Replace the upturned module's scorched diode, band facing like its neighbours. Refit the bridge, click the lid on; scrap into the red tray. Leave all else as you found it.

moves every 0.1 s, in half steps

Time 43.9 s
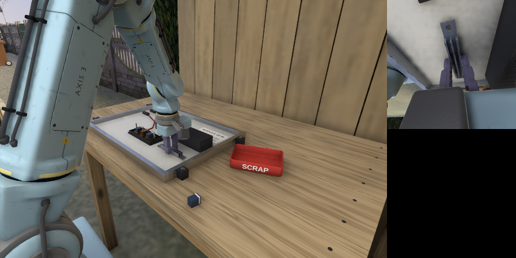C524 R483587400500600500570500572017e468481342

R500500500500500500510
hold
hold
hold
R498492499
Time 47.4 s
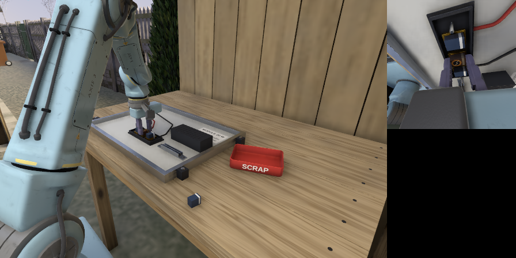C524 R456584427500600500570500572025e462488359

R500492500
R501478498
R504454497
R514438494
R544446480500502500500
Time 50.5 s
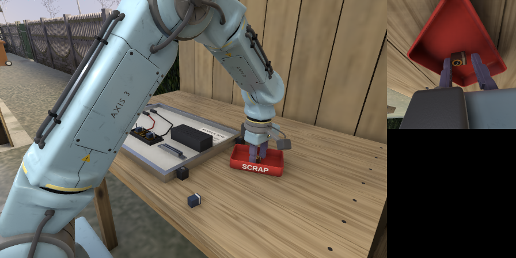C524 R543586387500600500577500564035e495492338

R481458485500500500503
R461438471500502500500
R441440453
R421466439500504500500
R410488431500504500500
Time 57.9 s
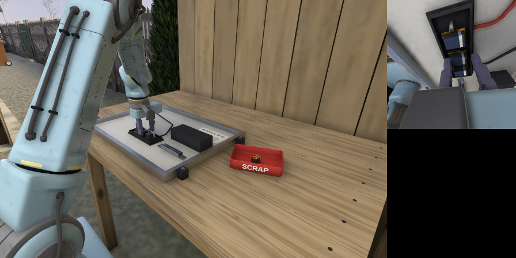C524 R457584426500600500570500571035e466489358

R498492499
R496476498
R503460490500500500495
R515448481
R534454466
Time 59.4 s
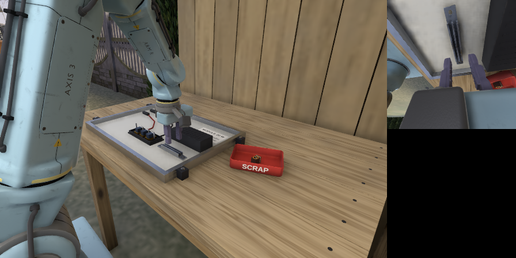C524 R484577398500600500570500571030e467479334

hold
hold
hold
R495524506
R490546511
R494548512
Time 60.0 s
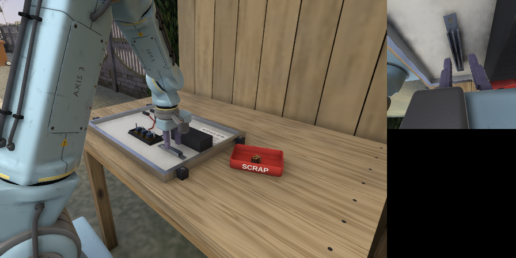C524 R483583400500600500570500571030e469480337

R500534509500498500500
R502520505
R502506501500500500500
hold
R502498501500500500482
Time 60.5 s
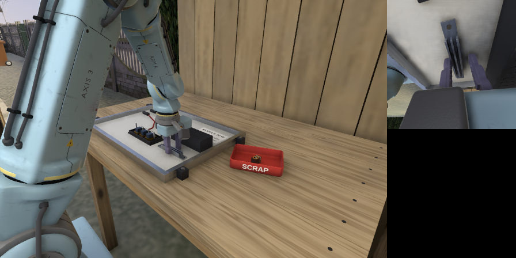C524 R483587400500600500570500572030e471482341

hold
R500500500
hold
hold
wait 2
R500500500500500500490
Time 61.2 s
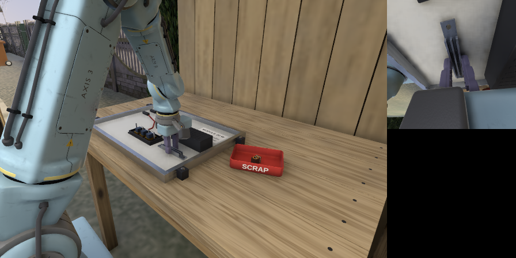C524 R483587400500600500570500572017e471482341

hold
hold
hold
hold
R500486500
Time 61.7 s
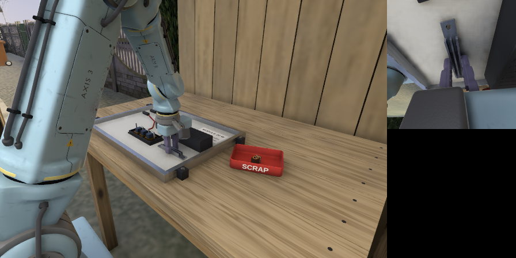C524 R483587400500600500570500572017e471482341

R499468502
R491446509
R480436521
R460452542
R441480562
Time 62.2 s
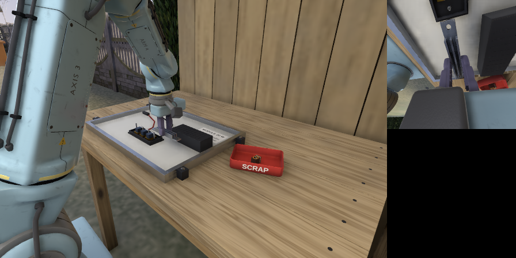C524 R477574407500600500570500572017e466480338

R430498574
R424500578
R428502573500502500500
R441502562
R461508541e503520538
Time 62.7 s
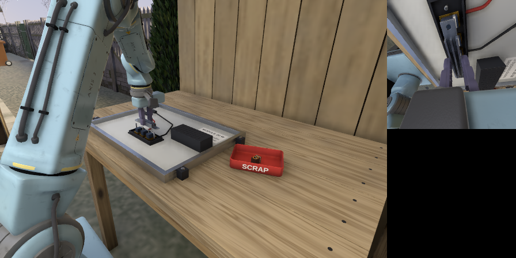C524 R459574426500600499570500571017e465485353

R480514521
R494510508
hold
hold
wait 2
R500508500
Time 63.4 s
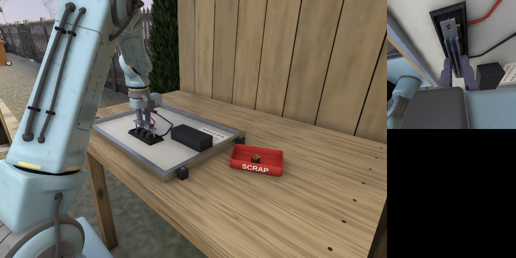C524 R457576428500600500570500571017e466487356

R500516500
R500520500
R501518498
R500514500
R500508500
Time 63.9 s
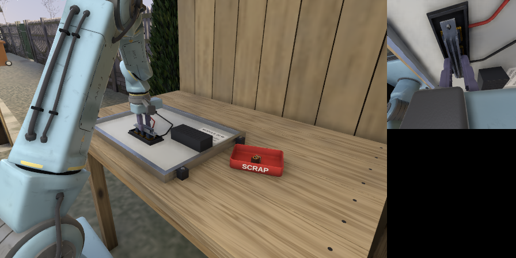C524 R457580427500600500570500571017e467488358

R500504500
hold
hold
R500500500
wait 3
R500500500500500500510
hold
hold
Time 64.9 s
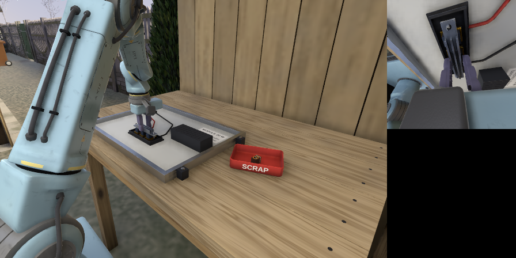C524 R457580428500600500570500571024e467488358

hold
R500494500
R500482496
R507470490500500500540
R526466484500500500540
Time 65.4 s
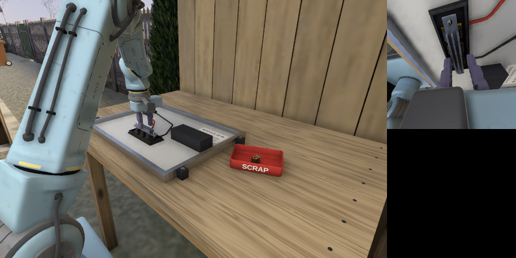C524 R458577426500600500570500571028e466487355

R550470477500500500540
R575484469500500500535
R592496462
R601502458
R598500459
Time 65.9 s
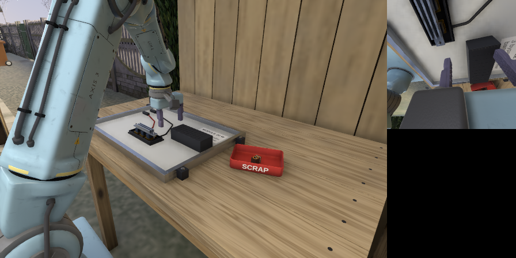C524 R479573417500600500570500571072e471484346

R586500464
R569502471
R541502481
R520504492
hold
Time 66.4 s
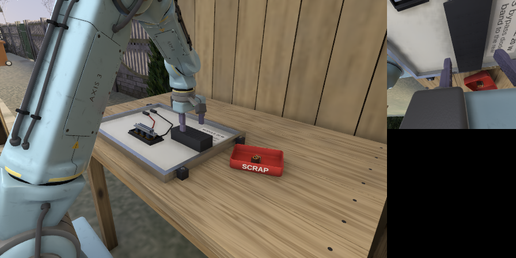C524 R494573411500600500570500571072e476484342

hold
hold
R500500500
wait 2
R495514504
R494530508
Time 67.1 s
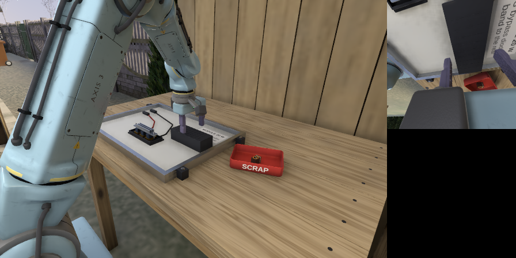C524 R494576412500600500570500571072e476484342

R497546510
R503552508
R503542506
R501522503502498501500
R500508500
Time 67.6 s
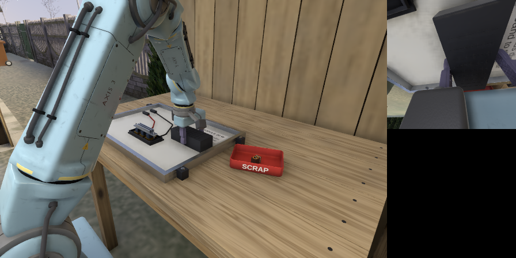C524 R494585413500600500570500572072e480488348

R500502500500500500500
R500500500
R500500500500500500460
R500500500500500500460
R500500500500500500460
